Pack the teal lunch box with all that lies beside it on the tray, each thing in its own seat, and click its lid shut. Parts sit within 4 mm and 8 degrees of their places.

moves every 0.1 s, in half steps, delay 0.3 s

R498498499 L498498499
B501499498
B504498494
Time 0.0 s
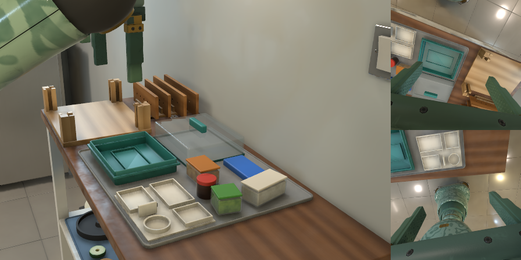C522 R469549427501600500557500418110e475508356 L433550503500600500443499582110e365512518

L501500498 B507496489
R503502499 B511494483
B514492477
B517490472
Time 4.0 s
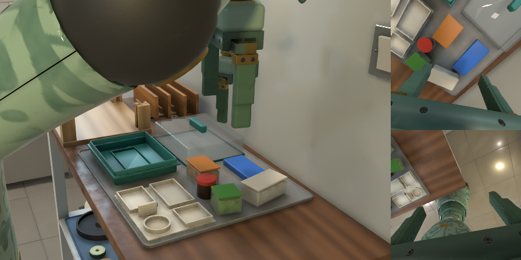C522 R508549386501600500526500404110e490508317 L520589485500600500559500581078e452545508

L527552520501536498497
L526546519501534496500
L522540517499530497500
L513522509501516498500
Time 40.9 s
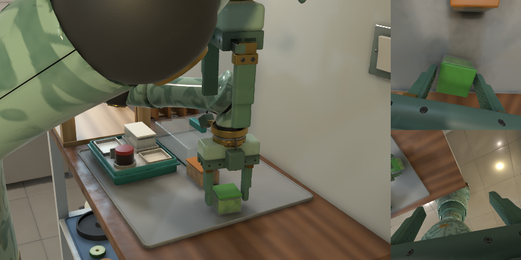C522 R508549386500600500526500404110e490508317 L515621454500600500596500529064e457575496

hold
L500494500
L500476500
L496456502
L482440517
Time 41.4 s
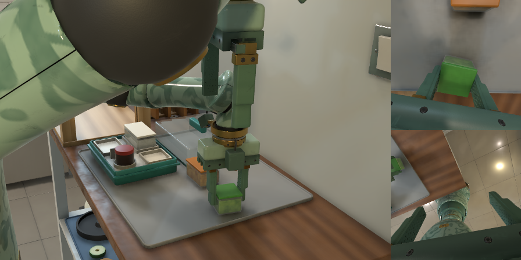C522 R508549386500600500526500404110e490508317 L515621454500600500596500529050e457575496

L465436535500498500500
L447454556499492502500e458474561
L433478569499488502500e441490569
L427490574499488502500
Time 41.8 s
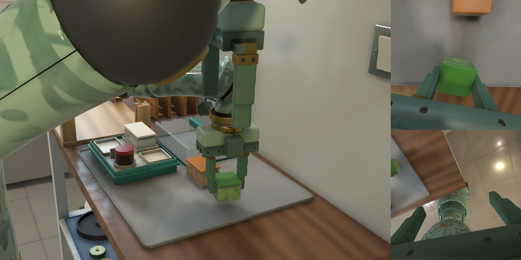C522 R508549386500600500526500404110e490508317 L513613455500600500596500529050e457569499

L427496574501488503500
L426498576501488503500
L426498576499490502500
L426498576500488500500
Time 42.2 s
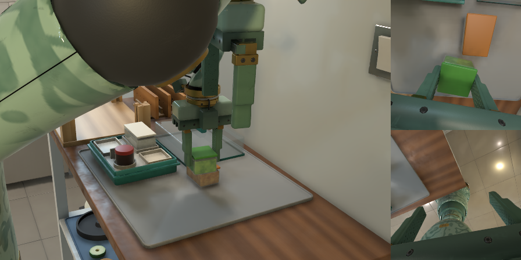C522 R508549386500600500526500404110e490508317 L500606469501600499593500536050e445565513

L430500574502486501500
L441508561501490503500
L456514545
L476516525
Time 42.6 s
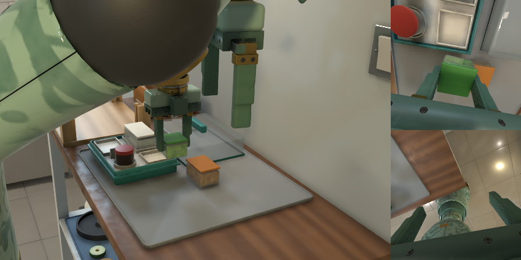C522 R508549386500600500526500404110e490508317 L485606485501600499590500544050e426563526

L493516507
hold
L498502499
hold
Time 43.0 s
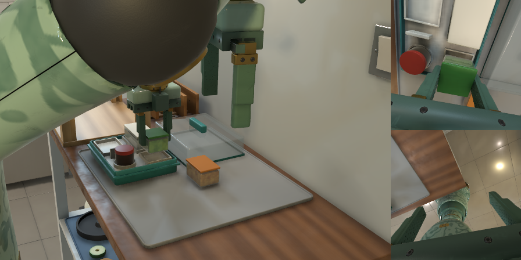C522 R508549386500600500526500404110e490508317 L475608496500600499588501548050e413562530

hold
L502502501499500497500
L502508501
L500510500
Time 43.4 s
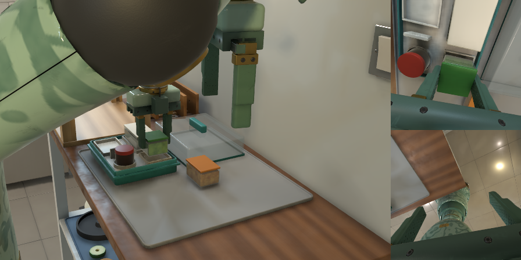C522 R508549386500600500526500404110e490508317 L475610496500600499588501548050e412562530

L500512500
L500514500
L500514500
L498508499
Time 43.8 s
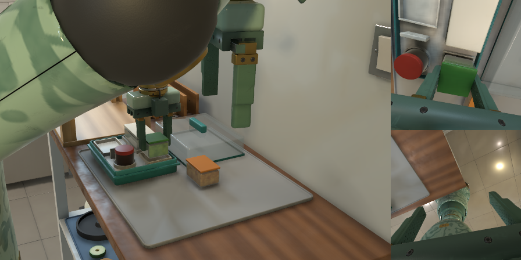C522 R508549386500600500526500404110e490508317 L475611496501600499588500548050e412563530

L498502499
hold
hold
L500500500500500500510
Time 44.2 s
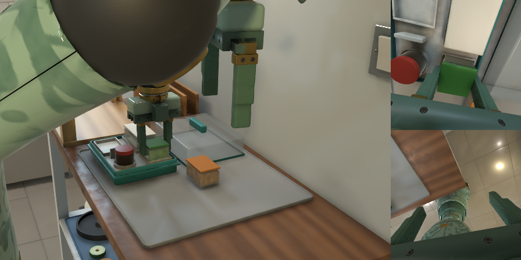C522 R508549386500600500526500404110e490508317 L476614496501600499588500548050e412564530

L500498500500500500507
L500494500
L498488499
L498470499
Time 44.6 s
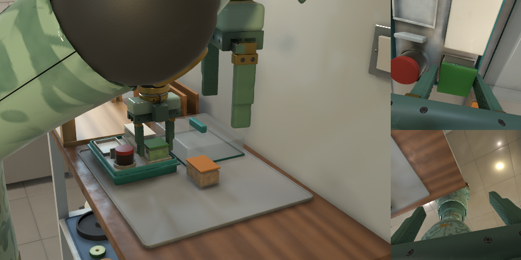C522 R508549386500600500526500404110e490508317 L476614496500600499588500548060e412564530

L502448497
L521434490
L545434479500500500505
L571460468
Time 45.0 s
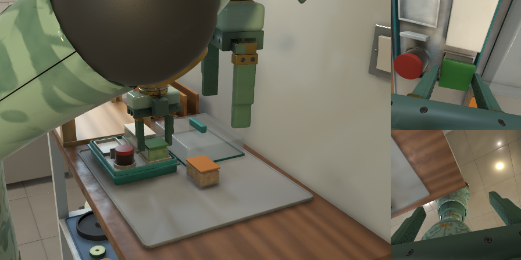C522 R508549386500600500526500404110e490508317 L476609496501600499588500548057e412563530

L590490461e598508459
L594520459502500501500e594524452
L584540464e578532451
L554550476500500500500
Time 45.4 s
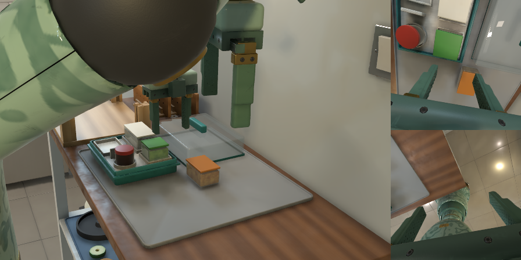C522 R508549386501600500526499404110e490508317 L488599490501600499588500548062e424559527

L522550488498500499503
L504532498499500497500
L500512500
hold
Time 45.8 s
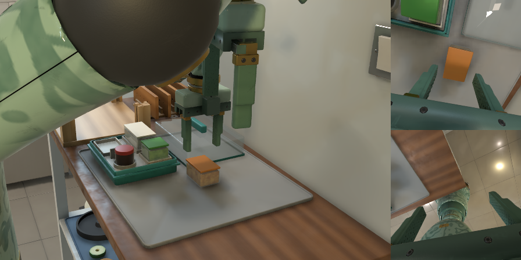C522 R508549386500600500526500404110e490508317 L503607484499600499588501548062e440564517

hold
hold
hold
L500522500
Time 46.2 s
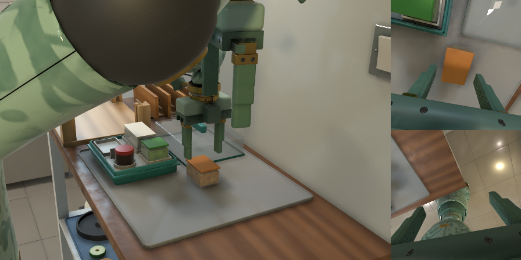C522 R508549386500600500526500404110e490508317 L503610484500600499588500548065e440567516

L500546500
L500550500
L500542500
L498524499
hold
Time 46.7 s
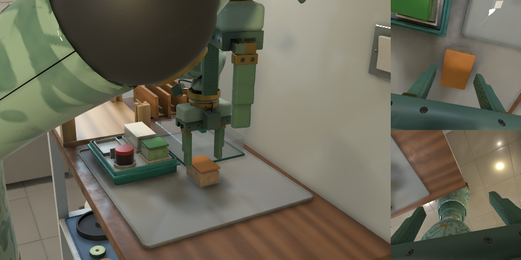C522 R508549386500600500526500404110e490508317 L503615484500600499588500548065e439570516

hold
L499498502500498500482
hold
hold
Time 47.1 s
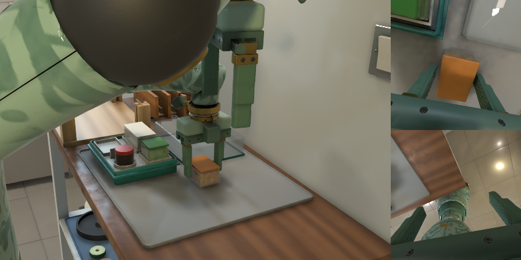C522 R508549386500600500526500404110e490508317 L503621484500600499588500548065e439574515

hold
L498496499
L498476499
L498448499
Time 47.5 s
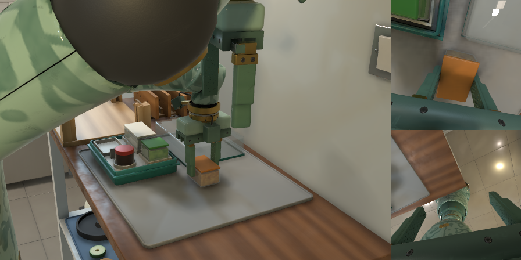C522 R508549386500600500526500404110e490508317 L503621484500600499587500549049e438574515

L494422501
L484408506
L454424520
L422450535502502501500
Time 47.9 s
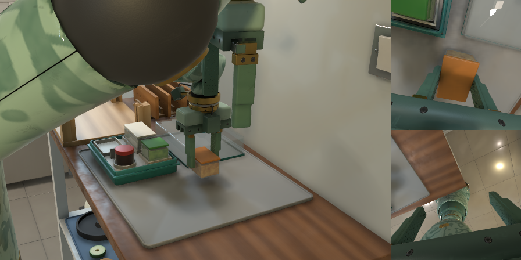C522 R508549386500600500526500404110e490508317 L503613484500600499587500549049e439571516

L406474541
L400490542
L399496541
L399498544499500502500
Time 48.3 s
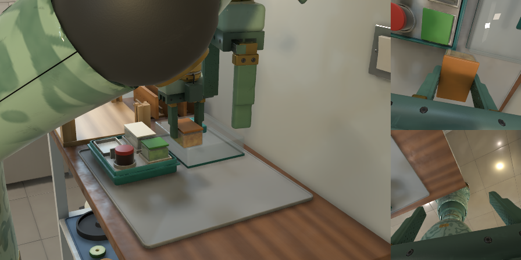C522 R508549386500600500526500404110e490508317 L491599489501600500588499548049e432560523

L399498544
L397500545
L399508544
L409522541
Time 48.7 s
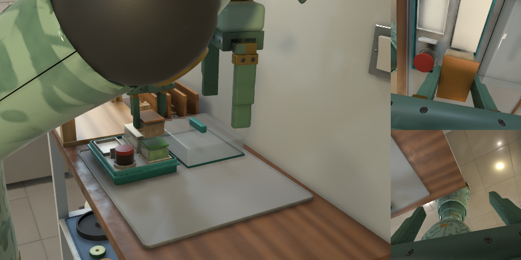C522 R508549386500600500526500404110e490508317 L470598499501600500588500548049e409557531

L436540528
L466550516
L488540507
L497522501
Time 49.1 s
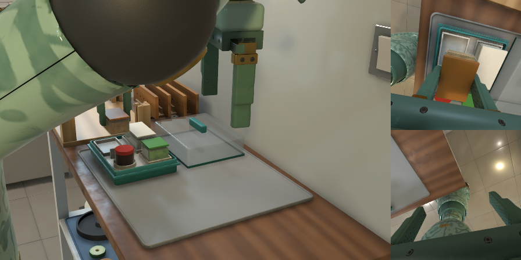C522 R508549386500600500526500404110e490508317 L449602508500600500588500548049e383550532

L498508499
hold
hold
hold
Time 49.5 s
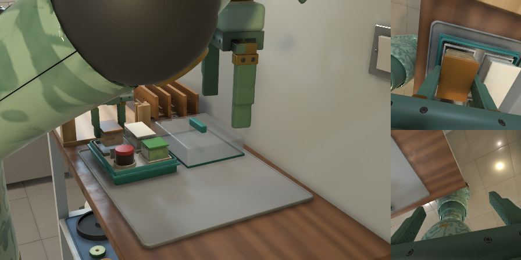C522 R508549386500600500526500404110e490508317 L447610509500600500588501548049e378548531

L500502500
L500506500501498498500
L498510499
L498512499
L498514499
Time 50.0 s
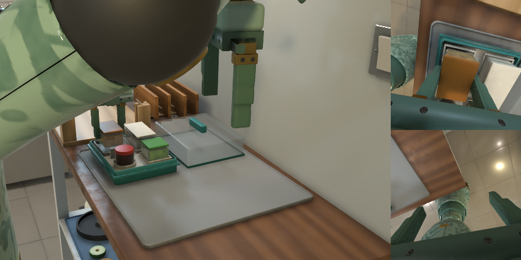C522 R508549386500600500526500404110e490508317 L447610509500600500588500548049e378548531

L500514500
L500508500
hold
hold
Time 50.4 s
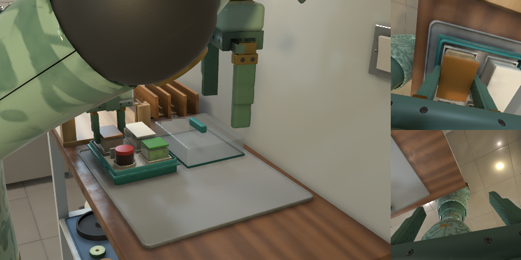C522 R508549386500600500526500404110e490508317 L447613509500600500588500548049e378549531

L498500499500500500508
L500498500
L500496500
L500490500
L498472499
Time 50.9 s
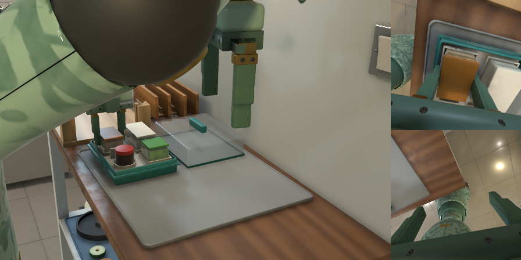C522 R508549386500600500526500404110e490508317 L447614509500600500588500548053e379549531

L503452499
L523442508
L548442517500500500491
L573462527
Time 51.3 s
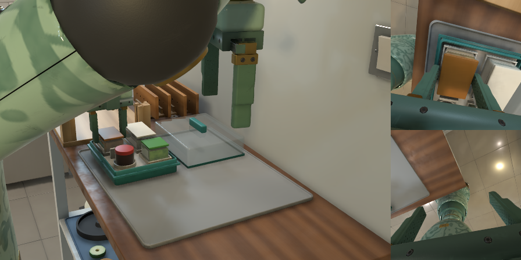C522 R508549386500600500526500404110e490508317 L447611509500600500588500548057e378548531

L590484530500500500495
L595496534
L595500534500500500495
L593500533
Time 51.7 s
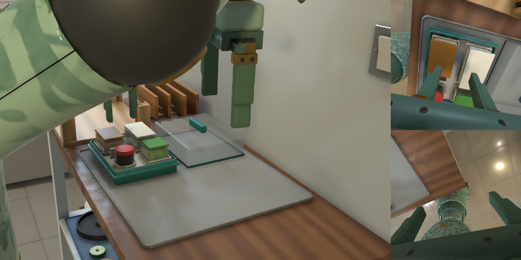C522 R508549386501600500526500404110e490508317 L457600513500600500587500548048e387551532

L595500534501500498492
L595504534
L589506532
L572512526
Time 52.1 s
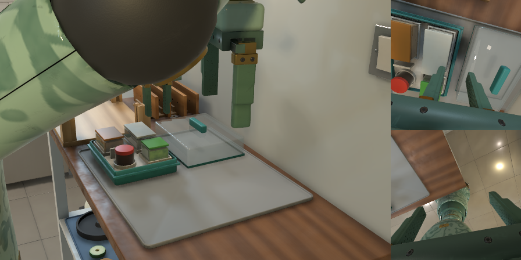C522 R508549386501600500526499404110e490508317 L478599520500600499587501548037e408558531

L548516517
L523510508
hold
L499500502503500499500
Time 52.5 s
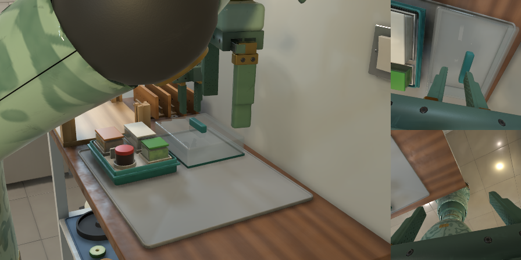C522 R508549386501600500526499404110e490508317 L496601527499600499588501548029e426561526

hold
L500504500
L502520501
L502538501
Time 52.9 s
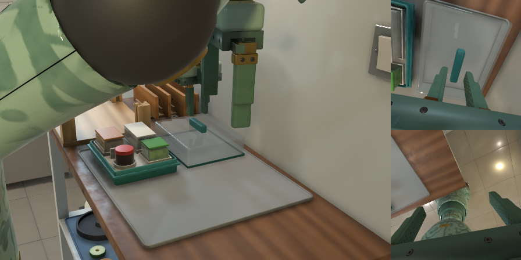C522 R508549386501600500526500404110e490508317 L499602528500600500588500548029e429562524

L500544500
L500536500
L500520500
hold
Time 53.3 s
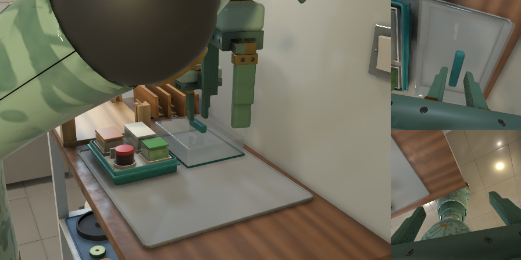C522 R508549386500600500526500404110e490508317 L500607528500600500588500548029e429564524

hold
L498498499501500498471
hold
hold
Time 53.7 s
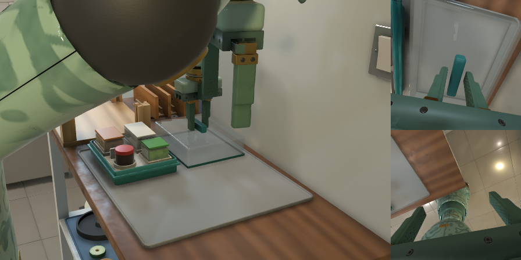C522 R508549386500600500526500404110e490508317 L500612528500600500588500548029e429567523

hold
L500496500
L500474500
L498446499
L492418495
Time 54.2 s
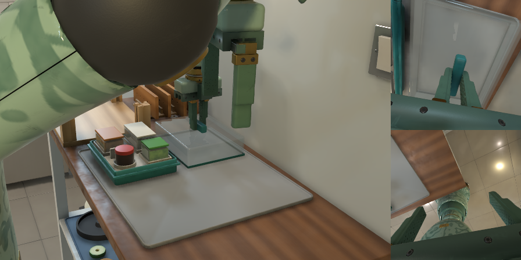C522 R508549386500600500526500404110e490508317 L500612528500600500588500548015e428567523

L482404488
L455416473
L429442456499500502500
L411466446
